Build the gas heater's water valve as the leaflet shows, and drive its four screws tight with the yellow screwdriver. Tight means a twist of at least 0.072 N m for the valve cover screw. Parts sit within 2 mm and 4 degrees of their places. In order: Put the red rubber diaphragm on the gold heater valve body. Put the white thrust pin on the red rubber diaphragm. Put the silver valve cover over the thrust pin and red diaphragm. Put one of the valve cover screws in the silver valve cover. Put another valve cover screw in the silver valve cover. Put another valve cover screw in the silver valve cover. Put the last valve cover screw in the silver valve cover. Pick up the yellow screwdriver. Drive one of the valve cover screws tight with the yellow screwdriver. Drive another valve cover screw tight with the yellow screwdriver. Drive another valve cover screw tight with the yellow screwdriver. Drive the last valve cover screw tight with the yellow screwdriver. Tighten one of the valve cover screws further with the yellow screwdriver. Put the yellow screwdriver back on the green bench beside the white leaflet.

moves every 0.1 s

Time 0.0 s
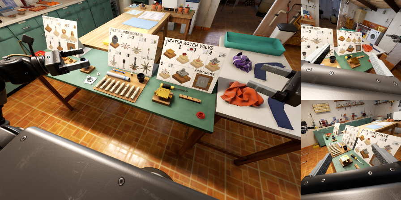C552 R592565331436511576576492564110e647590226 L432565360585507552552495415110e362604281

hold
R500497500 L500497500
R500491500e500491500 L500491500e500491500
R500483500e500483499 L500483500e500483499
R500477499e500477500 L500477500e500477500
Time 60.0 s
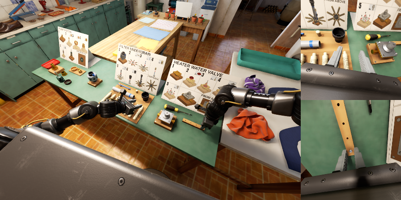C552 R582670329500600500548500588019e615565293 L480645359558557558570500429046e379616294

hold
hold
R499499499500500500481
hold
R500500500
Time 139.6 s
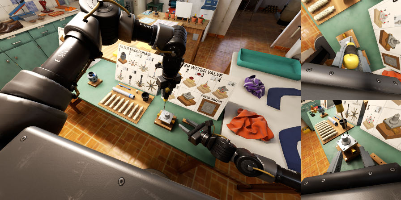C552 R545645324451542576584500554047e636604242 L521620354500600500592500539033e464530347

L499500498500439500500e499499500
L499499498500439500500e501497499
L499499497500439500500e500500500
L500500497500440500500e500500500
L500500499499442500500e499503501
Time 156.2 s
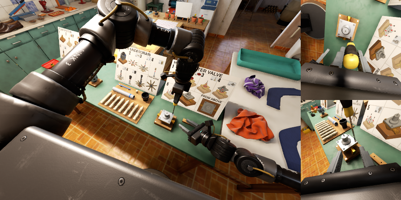C552 R545645324451542576584500554047e636604242 L534621347500600500545500589033e477530343

L500504498501508500500
L500503499501530500500e502493497
L501503501500550500500
L501502501500558500500
L501502501500558500500e506486493
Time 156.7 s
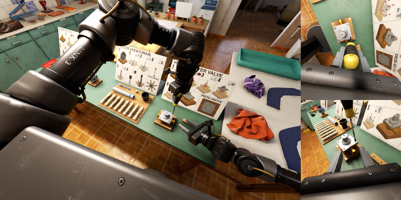C552 R545645324451542576584500554047e636604242 L535621347500600500588500547033e478527341

L502502501500558500500
L502502501500558500500
L502502499501558500500
L502502498501559500500
L502502500500559500500e504493495
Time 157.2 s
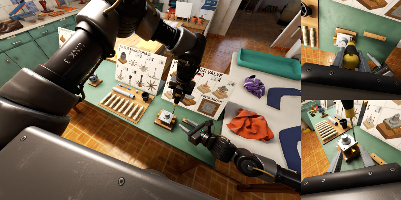C552 R545645324451542576584500554047e636604242 L535621347500600500589500454033e482520337

L502502499500558500500e501499499
L500502499500559499500
L500502499500559499500e500500500
L501502498500558500500e499504502
L501502498500559500500
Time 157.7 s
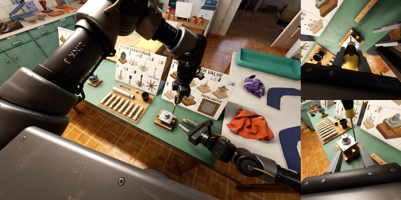C552 R545645324451542576584500554047e636604242 L536621346500600500491500400033e483519336

L500502498500559500500e499500501
L498502498500559499500e498503503
L498502500499559499500e498501502
L499502500499549500500
L500502499500528500500
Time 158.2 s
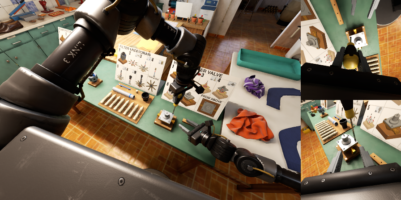C552 R545645324451542576584500554047e636604242 L535621346500600500413500450033e483518336

L500502499500509500500
hold
hold
L501498499500496500500
L501495499500489500500
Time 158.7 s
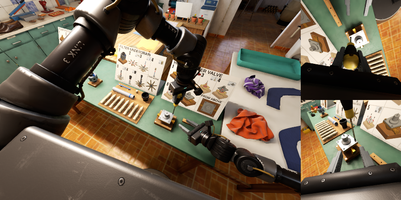C552 R545645324451542576584500554047e636604242 L536621345500600500408500462033e483517335

L500495500500470499500
L500497501500450499500
L501499503499442500500
L500500503499440500500
L500500501500440500500
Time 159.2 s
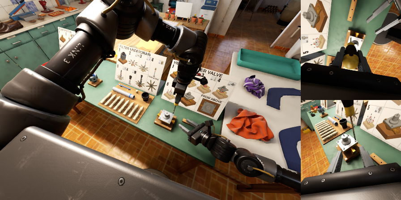C552 R545645324451542576584500554047e636604242 L536620346500600500467500406033e480522339

L500500501500439500500
L500500501500439500500
L498500501500439500500
L498500501500439500500e498511504
L499500501500439500500e500504501
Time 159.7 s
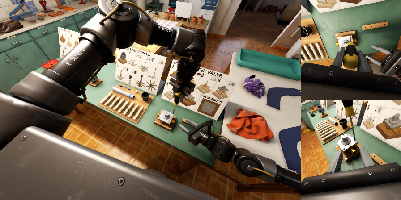C552 R545645324451542576584500554047e636604242 L535620347501600500572500430033e477530342

L499500500500440500500e500500500
L499499499500440500500e500499500
L498499499500439500500e499498500
L498500499500440500500e500500500
L498500501499439500500e499499500
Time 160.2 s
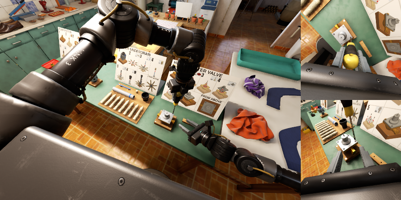C552 R545645324451542576584500554047e636604242 L535620347500600501594500534033e477530343

L499500500499439500500e500500500
L499499498500439500500e499499500
L499499498500440500500e499499500
L499499498500440500500e498500501
L500500498500441500500e499498500
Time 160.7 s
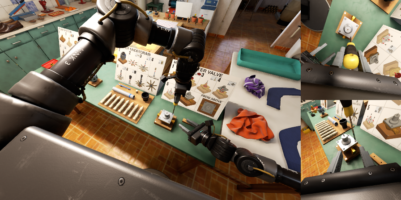C552 R545645324451542576584500554047e636604242 L534620346500600500511500599033e477530343

L500501498500452500500
L500502498500468500500e499503501
L500504499
L500505500500503500500
L500504502499526500500
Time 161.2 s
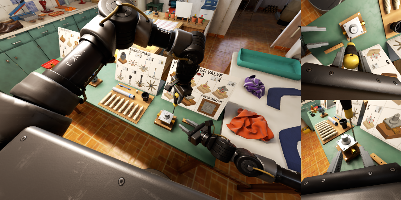C552 R545645324451542576584500554047e636604242 L534621346500600500465500594033e477531343

L500502502499546500500
L500502501500556500500
L501502501500559500500
L501502501500560500500
L501502501500559500500
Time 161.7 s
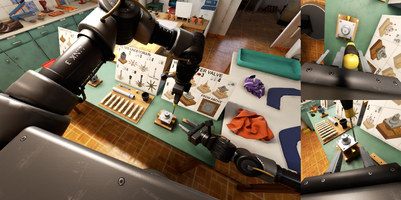C552 R545645324451542576584500554047e636604242 L535621347500600500557500582033e479526341

L500502501500559499500e505486493
L500502501500559499500
L502502499501559500500
L502502499501559500500e507494494
L502502500500558500500
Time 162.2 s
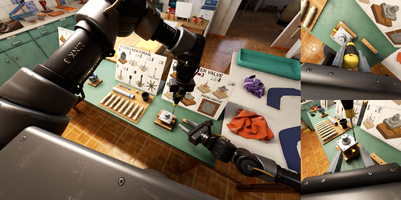C552 R545645324451542576584500554047e636604242 L535621347500600500599500489033e482519337

L502502499500558500500e502500499
L502502499500559500500e499504502
L500502499500559499500
L500502500499559499500e499501501
L501502498500559500500e500503501
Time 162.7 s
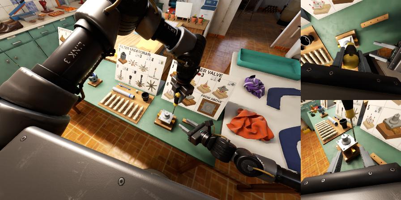C552 R545645324451542576584500554047e636604242 L536621347500600500539500408033e482519336

L501502498500559500500e501501500
L500502498500559500500e500501501
L500502499499558500500
L500502499499558500500e498503502
L500502499499558500500
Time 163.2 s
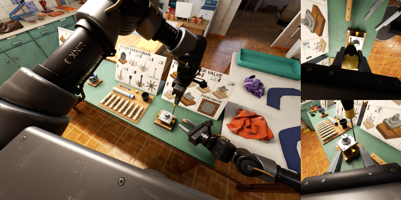C552 R545645324451542576584500554047e636604242 L536622346500600500437500422033e483519336

L498502500499554499500e497501502
L498502498500535499500
L499502498
L500502500499503500500
hold
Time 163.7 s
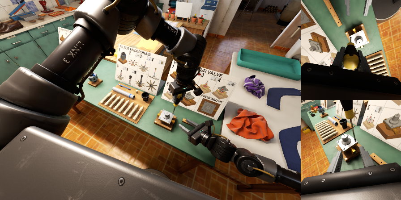C552 R545645324451542576584500554047e636604242 L535621345500600500407500464033e482518336

hold
L500498499500496500500
L501495499500489500500
L501495501499470500500
L501498501500451500500
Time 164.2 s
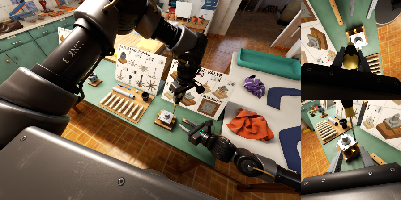C552 R545645324451542576584500554047e636604242 L536620345500600500412500453033e482519337

L500499502500441500500
L500500502500440500500
L500500502500439500500
L500500501500439500500
L499499501500439500500
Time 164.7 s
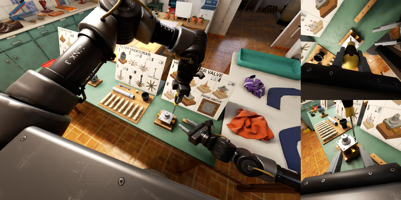C552 R545645324451542576584500554047e636604242 L536620346500600500512500401033e479527341

L499500501500439500500
L498500501500440500500e499505502
L498500501500440500500e500500500
L499499500500439500500e501497499
L499500499500439500500e500499500
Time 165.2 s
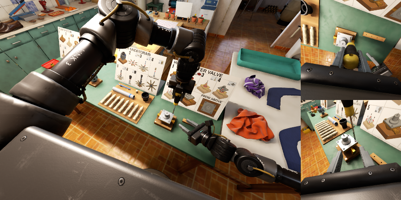C552 R545645324451542576584500554047e636604242 L535620347501600500594499467033e477530342

L498499499500439500500e499501501
L497500499500440500500e500500500
L498500500499440500500e500500500
L499500500499439500500e500499500
L499500498500439500500e500499500
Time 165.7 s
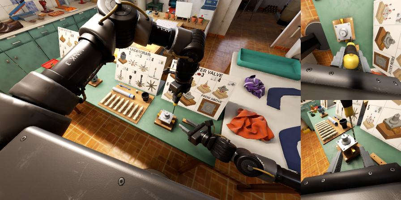C552 R545645324451542576584500554047e636604242 L534620347500600500578500563033e477530343

L499499498500439500500e500500500
L500499498500439500500e499499500
L500500499499442500500e500501500
L500501498500454500500
L500502498500468500500
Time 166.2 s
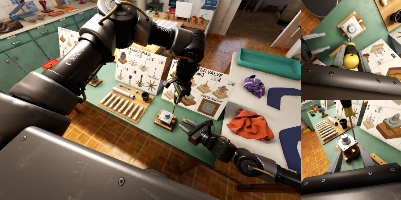C552 R545645324451542576584500554047e636604242 L534620346500600500474500597033e477530343

L500503499
L500505500500502500500
L500504501500526500500
L500502501500547500500
L500502501500557500500
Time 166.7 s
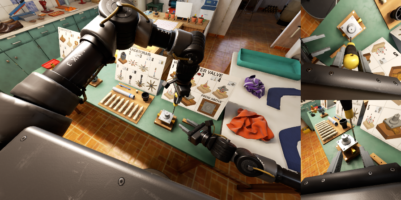C552 R545645324451542576584500554047e636604242 L534621346500600500497500600033e477531343

L500502501500558500500
L500502501500558500500
L501502501500559500500
L501502501500559500500e506486493
L502502501500560500500
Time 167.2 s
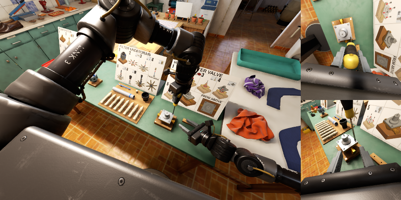C552 R545645324451542576584500554047e636604242 L535621347500600500586500551033e479524340

L502502501500559500500
L502502499501559500500
L502502500500558500500
L502502500500558500500e504496496
L501502499500558499500e500500500
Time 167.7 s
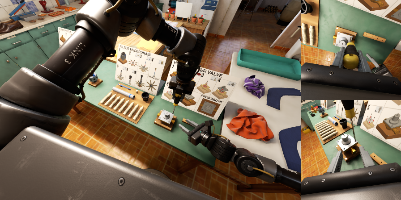C552 R545645324451542576584500554047e636604242 L536622347500600500586500449033e483519337

L500502499500558499500e498502502
L500502499500559499500e500501501
L501502498500558500500e501501500
L501502498500559500500e500503501
L500502498500558500500e499502501
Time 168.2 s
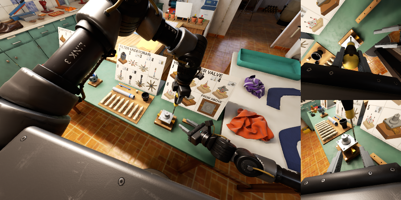C552 R545645324451542576584500554047e636604242 L536622346500600501496501400033e483519336

L500502499499558500500e499501501
L500502499499559500500e500499500
L500502499499559500500e499501501
L499502498500555500500
L500502500499534500500
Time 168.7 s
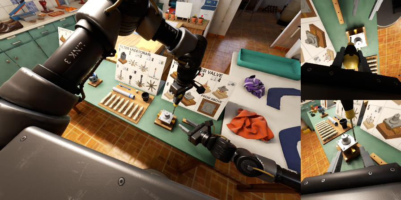C552 R545645324451542576584500554047e636604242 L536622345500600501411500454033e483518336

L500502500499513500500
hold
hold
L499498499500496499500
L499495499500489499500
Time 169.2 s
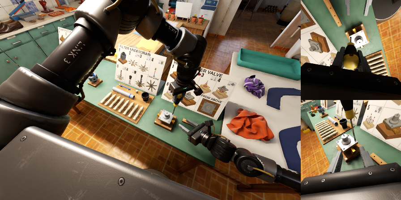C552 R545645324451542576584500554047e636604242 L535621345500600501407500462033e483517335

L501495501499470500500
L501497502499450500500
L501499501500441500500
L501500502500440500500
L500500501500439500500
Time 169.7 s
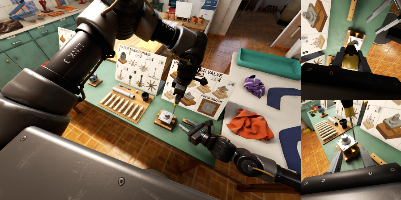C552 R545645324451542576584500554047e636604242 L536620346500600500457500410033e480523339

L499500502500440500500
L499500501500439500500
L499500501500440500500
L499500501500439500500e500507502
L499500500500440500500e499502501
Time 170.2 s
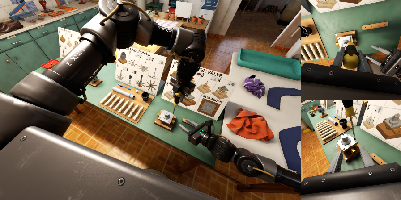C552 R545645324451542576584500554047e636604242 L535620347500600500572500430033e478530342

L499499500500440500500e500499500
L498499500500439500500e500500500
L498500500500440500500e500500500
L498500499500440500500e499499500
L499500500499439500500e498500501
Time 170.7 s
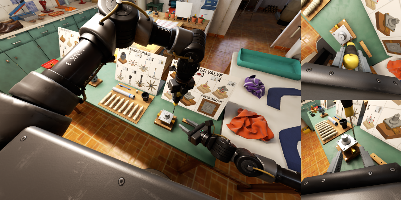C552 R545645324451542576584500554047e636604242 L535620347500600500594500534033e477529342

L499500500499439500500e499499500
L499500498500440500500e500500500
L498499498500440500500e500499500
L499499498500439500500e499502501
L500500498500441500500e500500500
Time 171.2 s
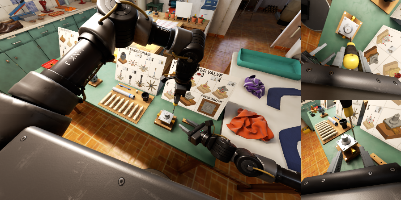C552 R545645324451542576584500554047e636604242 L534620346500600500510500599033e477530343

L500501499499454500500
L501501500499468500500
L500504500
L500505499501503500500
L500504499501527500500e501494498
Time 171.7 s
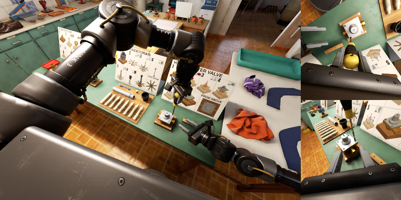C552 R545645324451542576584500554047e636604242 L534622346500600500465500594033e477532343

L500502501500547500500e502488496
L500502501500556500500
L500502501500558500500
L500502501500559500500
L501502501500559500500
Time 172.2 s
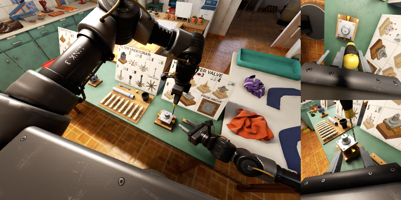C552 R545645324451542576584500554047e636604242 L534622347500600500558500582033e478526341

L501502501500558500500
L502502501500558500500
L502502501500558500500
L502502499501558500500
L502502498501558500500
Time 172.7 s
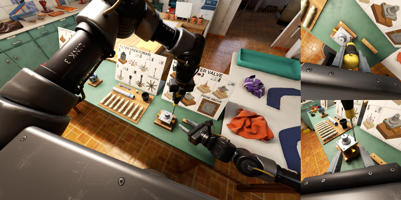C552 R545645324451542576584500554047e636604242 L535622347500600500599500489033e481520338

L502502500500559500500e502499498
L501502499500558500500e499504502
L502502500499558500500e499502501
L500502500499559499500e500501501
L500502498500559499500e499500501
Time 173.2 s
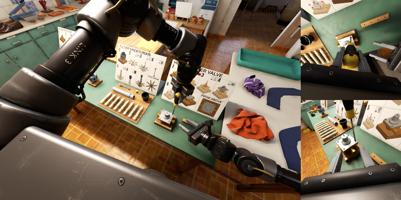C552 R545645324451542576584500554047e636604242 L536622347500600500538500408033e483519336

L500502498500559499500e498500501
L501502498500559500500e500501500
L500502498500559500500e500501500
L500502498500558500500e500500500
L499502500499558500500e499501501
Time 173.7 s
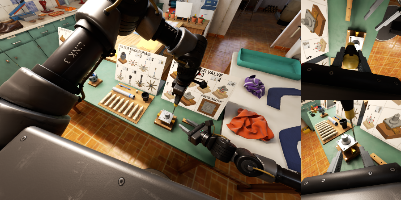C552 R545645324451542576584500554047e636604242 L536621346500600501446501416033e483518336

L499502500499555500500e497503503
L500502500499535500500
L500502499500513500500
hold
hold
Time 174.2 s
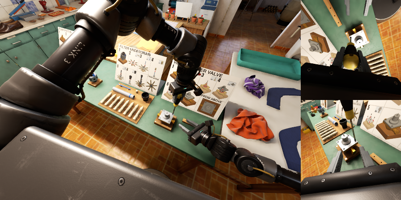C552 R545645324451542576584500554047e636604242 L535622345500600501407500464033e482519336

L499498501499497499500
L499495501499489499500
L501495501499469500500
L501497500500450500500
L501499501500441500500
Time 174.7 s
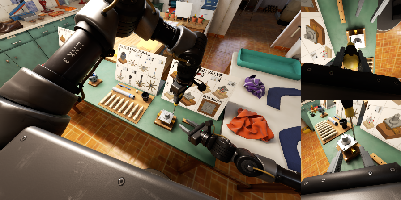C552 R545645324451542576584500554047e636604242 L536620346500600500430500428033e480521338

L501500501500440500500
L500500501500440500500
L500500501500440500500
L499500501500440500500
L499500501500439500500e499509503
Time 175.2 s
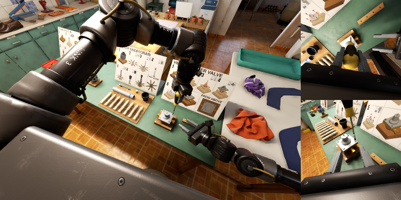C552 R545645324451542576584500554047e636604242 L536620346500600500534500406033e478529342

L499500501500440500500e500504501
L498500501500440500500e500499500
L499499500500440500500e499501501
L499499500500440500500e500500500
L498500501499439500500e499499500
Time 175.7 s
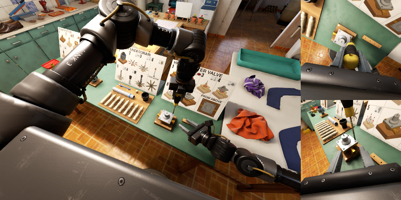C552 R545645324451542576584500554047e636604242 L535620347500600500599500490033e477530342

L498500501499440500500e498500501
L498500499500440500500e500499500
L498500498500439500500e498500501
L499499498500439500500e499499500
L499499497500439500500e500500500
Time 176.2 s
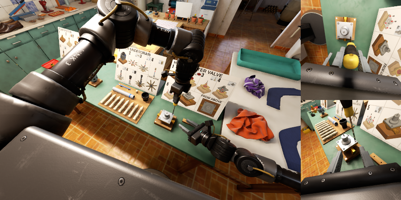C552 R545645324451542576584500554047e636604242 L534620347500600500552500585033e477530343

L500500497500440500500e499499500
L500500499499442500500e500499500
L500500500499454500500e501498499
L500502499500468500500
L500504499
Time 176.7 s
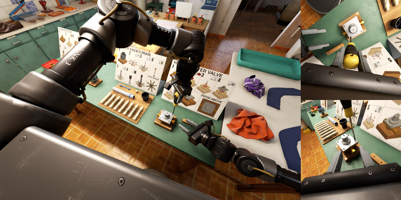C552 R545645324451542576584500554047e636604242 L534621346500600500465500594033e477530343

L500505500500502500500
L500504501500526500500
L500502501500547500500
L500502501500556500500
L500502501500558500500
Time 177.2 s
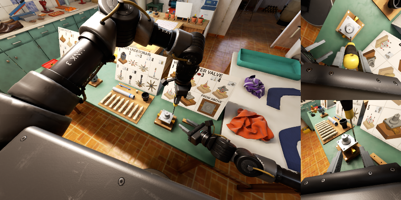C552 R545645324451542576584500554047e636604242 L535622346500600500517500598033e478528342

L501502501500559500500
L501502501500560500500e506487493
L501502501500560500500
L502502501500559500500
L502502499501559500500
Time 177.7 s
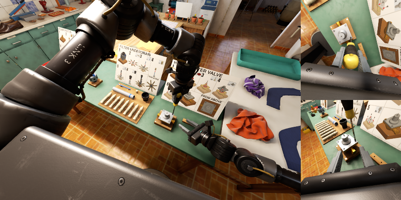C552 R545645324451542576584500554047e636604242 L535622347500600500595500532033e481522339

L502502499501559500500
L502502500500559500500e503499498
L502502500500559500500
L500502501499558499500e498500501
L500502499500559499500e497503503
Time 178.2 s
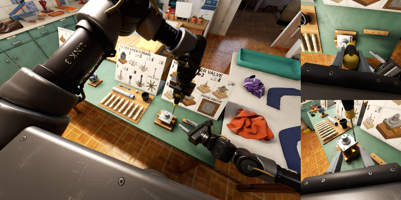C552 R545645324451542576584500554047e636604242 L536622347500600500574500432033e483519336

L500502499500559499500e499503502
L501502498500559500500e500502501
L501502498500559500500e500501500
L501502498500559500500e500500500
L500502499499559500500e499501501
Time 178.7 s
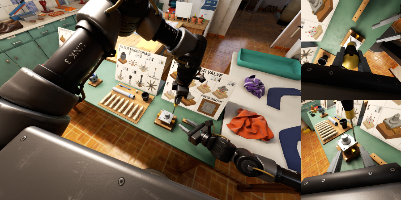C552 R545645324451542576584500554047e636604242 L536622346500600501476501403033e483519336

L500502499499559500500e498501501
L498502500499559499500e498502502
L498502498500556499500e498500501
L500502499500535500500
L500502501499513500500
